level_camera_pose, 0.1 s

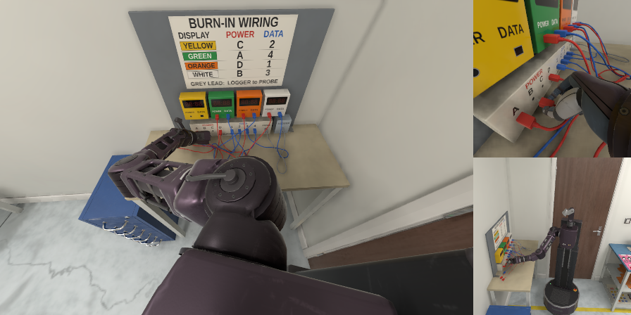R -160 565 579, -9 74 66, 99 0 14, 5, tips 12 27 104, 13 51 106, 5 37 53, -9 36 47, -18 35 42. Base. Head -78 52. Camera 609, 0 79 61, 100 0 0
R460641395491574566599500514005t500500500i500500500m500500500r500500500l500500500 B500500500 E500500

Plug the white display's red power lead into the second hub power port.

R460641395491575566599500513000t502511497i502488496
